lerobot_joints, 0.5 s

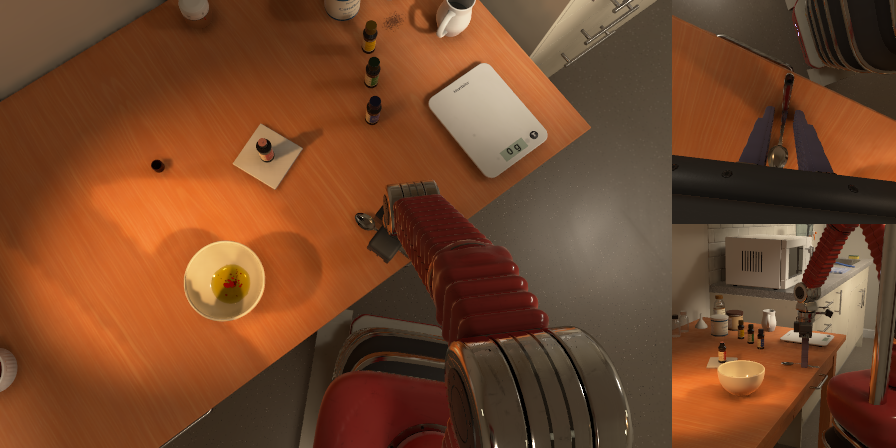R joints -16 23 127 0 30 -45, 432 116 16, -1 0 -100, -87 49 1, 27. Camera 241 206 1008, 20 2 -98, 16 -99 1
{"j1.pos": -15.8, "j2.pos": 23.5, "j3.pos": 126.7, "j4.pos": -0.2, "j5.pos": 30.3, "j6.pos": -45.0, "grip.pos": 21}

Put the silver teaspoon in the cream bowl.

{"j1.pos": -15.9, "j2.pos": 23.8, "j3.pos": 126.7, "j4.pos": -0.2, "j5.pos": 30.1, "j6.pos": -44.9, "grip.pos": 20}
